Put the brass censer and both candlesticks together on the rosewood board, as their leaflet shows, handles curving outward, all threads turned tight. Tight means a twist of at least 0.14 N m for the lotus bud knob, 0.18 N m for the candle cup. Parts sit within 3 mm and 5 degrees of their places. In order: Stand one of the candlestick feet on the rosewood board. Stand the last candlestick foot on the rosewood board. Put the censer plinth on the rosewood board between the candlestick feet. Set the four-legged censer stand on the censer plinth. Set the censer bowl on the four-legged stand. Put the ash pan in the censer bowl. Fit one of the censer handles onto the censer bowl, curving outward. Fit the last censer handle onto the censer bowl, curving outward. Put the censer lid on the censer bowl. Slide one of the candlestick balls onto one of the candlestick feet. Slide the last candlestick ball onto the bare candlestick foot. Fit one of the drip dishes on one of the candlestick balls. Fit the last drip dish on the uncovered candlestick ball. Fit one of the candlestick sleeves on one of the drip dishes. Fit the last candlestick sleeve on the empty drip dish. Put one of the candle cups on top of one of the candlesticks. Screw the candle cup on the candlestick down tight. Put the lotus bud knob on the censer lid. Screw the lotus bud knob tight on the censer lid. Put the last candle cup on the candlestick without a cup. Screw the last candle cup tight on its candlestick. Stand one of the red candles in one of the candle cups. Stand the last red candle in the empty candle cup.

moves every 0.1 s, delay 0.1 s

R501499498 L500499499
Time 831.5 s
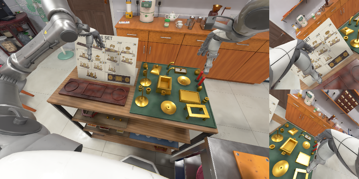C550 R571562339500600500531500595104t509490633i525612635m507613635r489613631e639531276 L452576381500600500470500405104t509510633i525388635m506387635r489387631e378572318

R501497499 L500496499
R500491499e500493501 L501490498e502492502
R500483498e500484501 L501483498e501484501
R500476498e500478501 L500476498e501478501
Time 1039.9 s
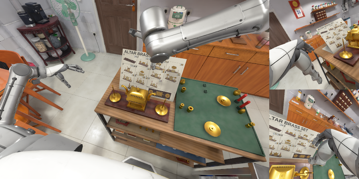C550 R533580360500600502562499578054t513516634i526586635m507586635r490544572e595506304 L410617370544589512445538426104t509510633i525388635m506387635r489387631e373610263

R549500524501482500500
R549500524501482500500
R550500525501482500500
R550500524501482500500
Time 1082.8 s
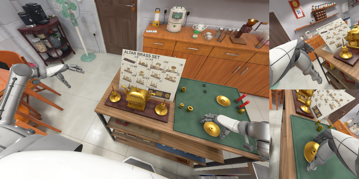C550 R616656304499600501447499585099t509493634i524608635m507608635r489609631e657549222 L410618370544589512445537426104t509510633i525388635m506387635r489387631e372610264

hold
Rt501503500i500495500m500496500r500496500
Rt501507500i500492500m500493500r500492500
Rt501509500i500489500m500490500r500489500
Rt502510500i500494500m500489500r500494500
Rt500502500i500494500m500495500r500494500
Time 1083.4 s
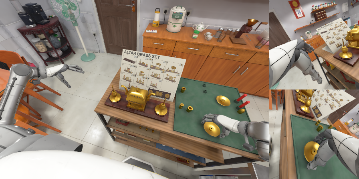C550 R616656304499600501447499585085t510500634i524600635m507602635r489601631e657549222 L410618370544589512445537426104t509510633i525388635m506387635r489387631e372610264

Rt500504501i500497501m499500500r500495500
Rt500511501i500494501m500498500
Rt501520501i500491501m500497500
Rt501520500m500496500
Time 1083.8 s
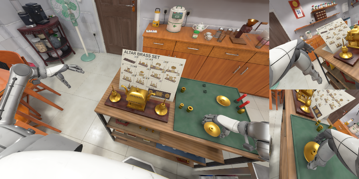C550 R616656304499600501447499585082t510500634i525597636m506600635r489595631e657549222 L410618370544589512445537426104t509510633i525388635m506387635r489387631e372610264

Rt500518500i499490500m500495500r500497500
Rt500517500
R500497499t500517500m500494500
R500494499t500517500
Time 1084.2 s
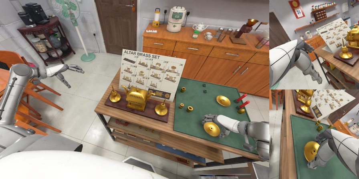C550 R616656304499600501447499585080t511502634i525597636m507600635r489595631e657549222 L410618370544589512445537426104t509510633i525388635m506387635r489387631e372610264

R500491499t500517500r500497500
R500486499t500518500
R500481499t500518500
R499481499t500518500r500497500
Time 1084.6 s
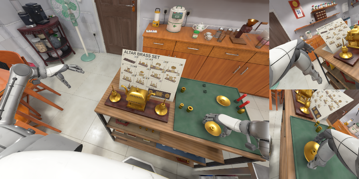C550 R616653304499600501447498585080t511502634i525597636m507599635r489594631e657546222 L409618370544589512445537426104t509510633i525388635m506387635r489387631e372610264

R499486499t500518500
R500491499t500518500
R500494500t500518500
Rt500518500
